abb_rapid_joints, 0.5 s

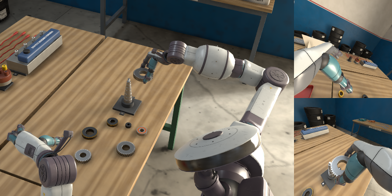R joints 113 110 -66 117 68 -67 87, 558 -703 220, 40 18 -90, 41 -91 0, 62, tips 23 3 154, 21 116 156, 8 56 79. L joints 94 23 -19 122 50 -87 80, 728 10 395, 20 -82 -53, -98 -13 -15, 119, tips 21 13 152, 30 -130 154, 6 -130 154. Torso joints 286. Camera 215 795 1293, 16 -76 -62, -96 -26 7
T_ROB_R: MoveAbsJ [113.0,110.5,-65.8,116.9,68.3,-66.9,87.0], vmax, fine, tool0;
T_ROB_R: g_MoveTo 62.3;
T_ROB_R: Set_thumb [22.6,3.2,153.8];
T_ROB_R: Set_index [20.7,115.7,156.4];
T_ROB_R: Set_middle [8.4,56.2,78.6];
T_ROB_L: MoveAbsJ [94.3,23.0,-19.1,122.1,50.1,-87.4,80.1], vmax, fine, tool0;
T_ROB_L: g_MoveTo 119.0;
T_ROB_L: Set_thumb [21.4,13.5,151.9];
T_ROB_L: Set_index [29.9,-129.6,153.6];
T_ROB_L: Set_middle [5.8,-130.1,154.5];
Set_torso [286.2];

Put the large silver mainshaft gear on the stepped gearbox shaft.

T_ROB_R: MoveAbsJ [112.6,110.4,-65.4,116.2,67.5,-66.9,87.0], vmax, fine, tool0;
T_ROB_R: g_MoveTo 47.3;
T_ROB_R: Set_thumb [26.2,42.2,150.8];
T_ROB_R: Set_index [23.3,83.3,157.8];
T_ROB_R: Set_middle [8.4,56.3,78.6];
T_ROB_L: MoveAbsJ [94.3,23.1,-19.0,122.2,50.2,-87.4,80.1], vmax, fine, tool0;
